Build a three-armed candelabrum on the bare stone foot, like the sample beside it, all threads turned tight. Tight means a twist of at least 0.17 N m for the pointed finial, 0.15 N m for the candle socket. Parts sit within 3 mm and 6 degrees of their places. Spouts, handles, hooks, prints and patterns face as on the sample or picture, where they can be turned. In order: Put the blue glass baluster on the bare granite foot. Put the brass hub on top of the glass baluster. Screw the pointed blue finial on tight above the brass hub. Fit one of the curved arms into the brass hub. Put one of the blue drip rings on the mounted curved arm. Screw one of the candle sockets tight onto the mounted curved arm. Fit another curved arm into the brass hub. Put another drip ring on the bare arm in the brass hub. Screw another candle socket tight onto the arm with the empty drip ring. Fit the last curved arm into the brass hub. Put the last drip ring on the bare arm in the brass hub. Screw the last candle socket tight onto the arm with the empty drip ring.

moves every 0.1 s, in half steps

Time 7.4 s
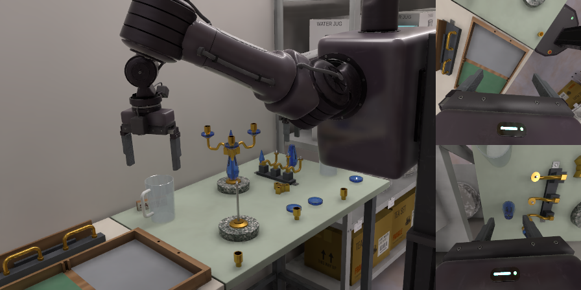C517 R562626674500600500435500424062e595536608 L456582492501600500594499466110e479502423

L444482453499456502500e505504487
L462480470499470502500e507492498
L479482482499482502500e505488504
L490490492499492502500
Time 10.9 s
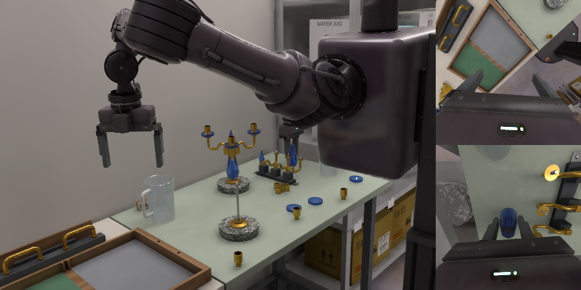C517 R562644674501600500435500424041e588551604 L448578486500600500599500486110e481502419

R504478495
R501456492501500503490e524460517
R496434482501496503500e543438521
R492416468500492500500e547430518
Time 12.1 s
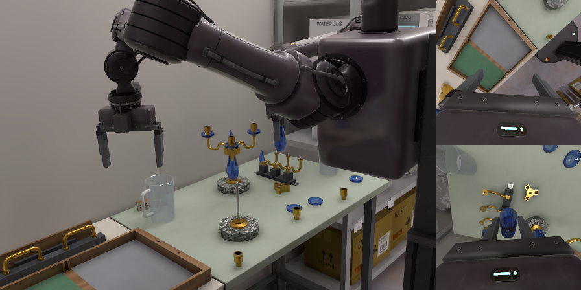C517 R545614634500600501456501410041e611523609 L448578486500600500599500486110e481502419

R450478387500484500500e468486495
R452478388500484500500e461472491
R453478391497484501500e453470488
R454478389497482501500e448476486
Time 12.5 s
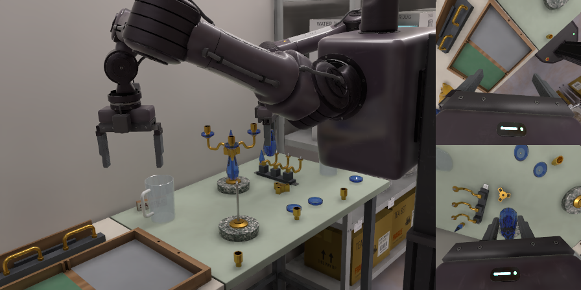C517 R533610610500600501467501405041e604518607 L448578486500600500599500486110e481502419

R454480389500482500500e439472481
R453480391500484500500e432472476
R453478391500484500500e431480474
R453478391500484500500e426486468
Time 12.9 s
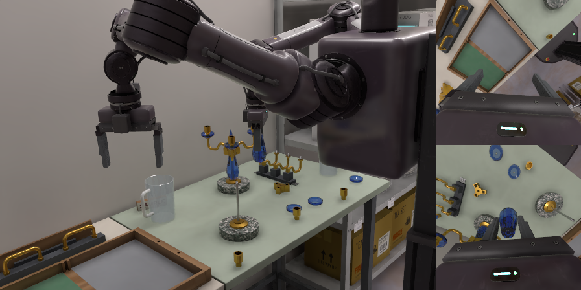C517 R523606585500600501480501402041e591513602 L448579485500600500599500486110e481502419

R453480391497484501500e426474457
R455478393497484501500e427470449
R457480398500484500500e429482450
R460482403500486500500e433492449
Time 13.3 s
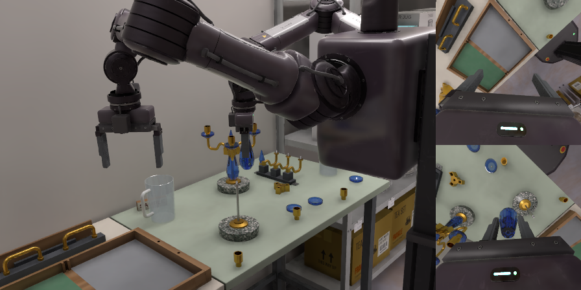C517 R512602561500600501492501400041e575507592 L448579485500600500599500486110e481502419

R467488419499488502500e446498456
R475494438499490502500e457502464
R486502461499492502500e471506475
R493508478e480508485
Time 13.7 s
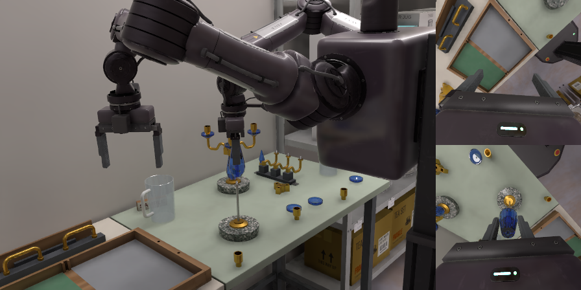C517 R505601547500600501501501400041e565507584 L448579485500600500599500486110e481502419

R499506491500498500500e488506492
Re493502495
hold
hold
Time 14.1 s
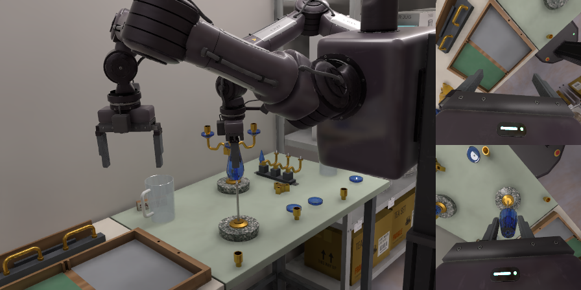C517 R505602545500600501501501400041e564508583 L448579485500600500599500486110e481502419

hold
hold
R504496501
R504496506
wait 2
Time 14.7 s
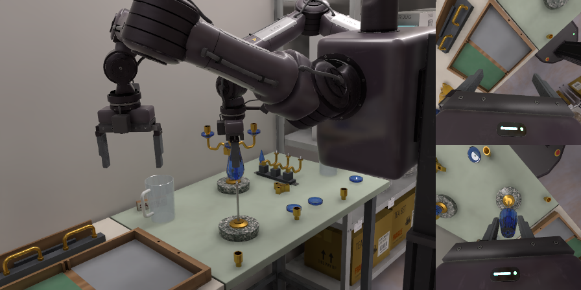C517 R505602546500600501501501400041e564508584 L448579485500600500599500486110e481502419

hold
hold
R503502499
R504506499
R504508499
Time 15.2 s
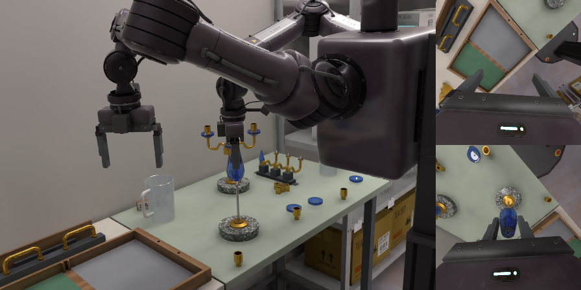C517 R505604546500600501501501400041e564509584 L448579485500600500599500486110e481502419

R504506501
R504506501
R504506499
R504506499
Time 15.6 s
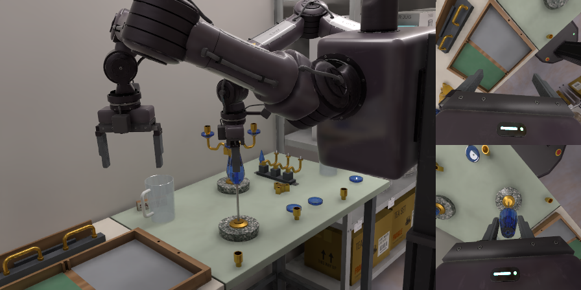C517 R505606546500600501501501400041e564510584 L448579485500600500599500486110e481502419

R503508499
R502508501
R502506501
R504502499
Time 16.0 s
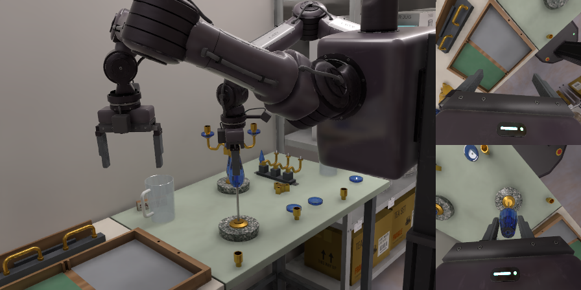C517 R505608546500600501501501400041e563511584 L448579485500600500599500486110e481502419

R504498499
hold
hold
R504516501
R504538501
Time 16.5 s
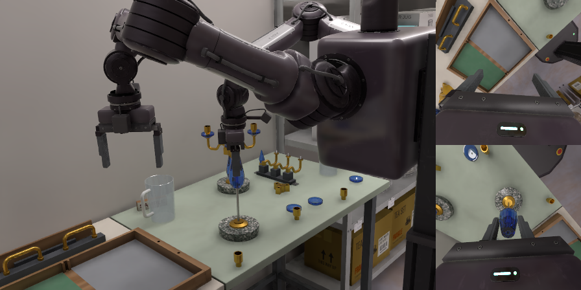C517 R505610546500600501501501400041e563512584 L448579485500600500599500486110e481502419

R502554501e483528494
R502562501e480532491
R504564499500500500500e481538493
R504560499e486538497
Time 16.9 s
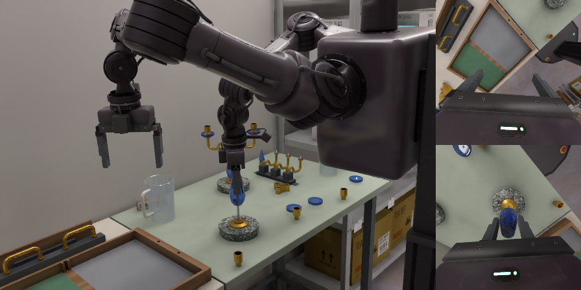C517 R505624546500600501501501400041e559520584 L448579485500600500599500486110e481502419

R504546499e489530496
R504534501e489524494
R504522499e491520495
R504516499e492514493
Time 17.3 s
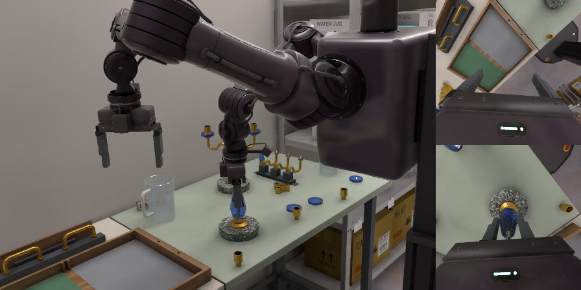C517 R505633546500600501501501400041e557525583 L448578485500600500599500486110e481502419

R504512501e494508494
R504510501
R504506501
hold
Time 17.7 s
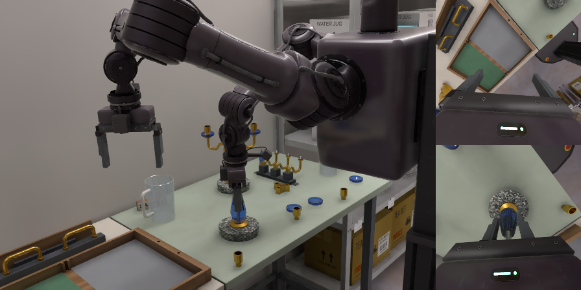C517 R505635546500600500501500400041e557526583 L448578485500600500599500486110e481502419

hold
hold
R504502499500500500524
R504500499
hold
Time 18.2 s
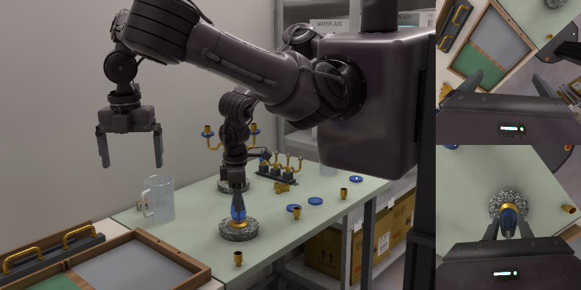C517 R505635546500600500501500400044e557526583 L448579485500600500599500486110e481502419

R504496499
R503480499
R502462501
R502448501
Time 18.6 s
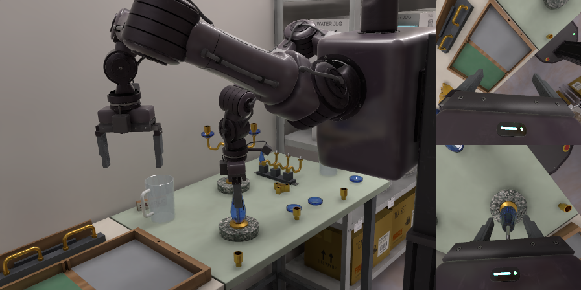C517 R505630546500600500501500400065e558524583 L448579485500600500599500486110e481502419

R502442501
R504440499
R504442501e511464500
R508444507500496500500
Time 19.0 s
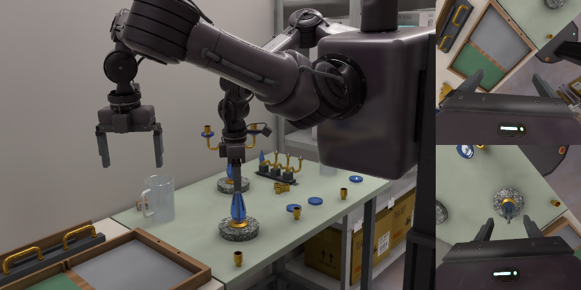C517 R505618546500600501501500400065e561517584 L448578485500600500599500486110e481502419

R513450517500488500500
R526466535500476500500
R537482553500468500500
R540496554500468500500
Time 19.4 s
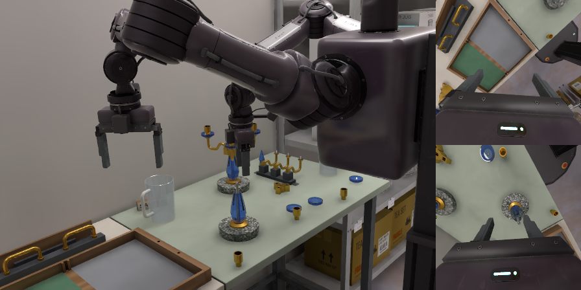C517 R510611554500600501518501402065e569511589 L448579485500600500599500486110e481502419

R539506547500468500500e535488521
R541522552501462498500e536494523
R550534562501456498500e539502526
R559544574500448500500
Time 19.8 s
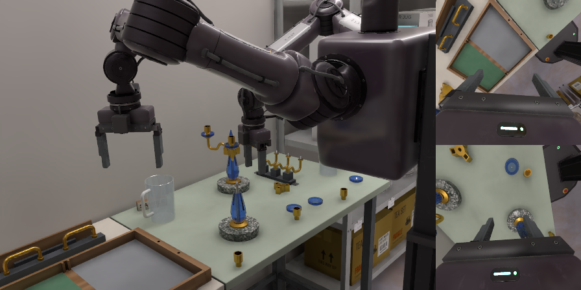C517 R521617568500600501550500414065e578509595 L448579485500600500599500486110e481502419

R562548583499442502500e560526542
R563552586500440500500e565546546
R563552588500438500500e568560543
R560552589500438500500e572564538
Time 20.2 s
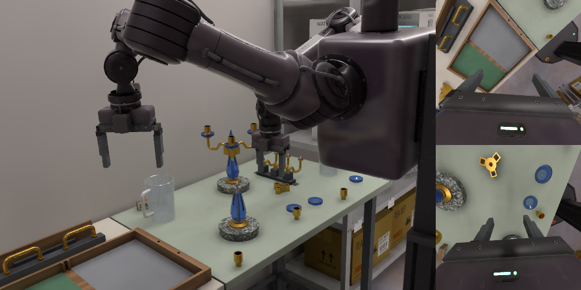C517 R534628588500600500584500446065e593518605 L448578486500600500599500486110e481502419

R553550591502440501500e568564530
R545548590502442501500e553556518
R538546585500446500500e537536509
R528536571500454500500e518528504
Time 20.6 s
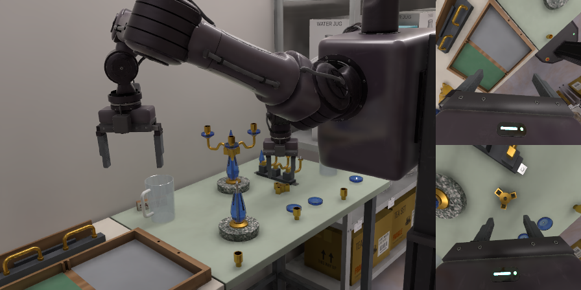C517 R543638605500600500598500481065e606529609 L448579485500600500599500486110e481503419

R518526557502462501500e511524504
R513520541502474501500e508518503
R510514525502484501500
R504502512
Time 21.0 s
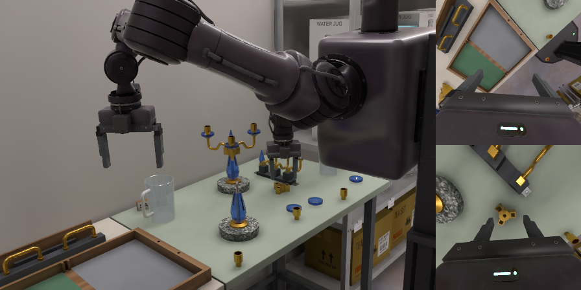C517 R546643615500600500600500502065e609533610 L448579485500600500599500486110e481503419

R501496503500498500500
R501498498
hold
hold
hold
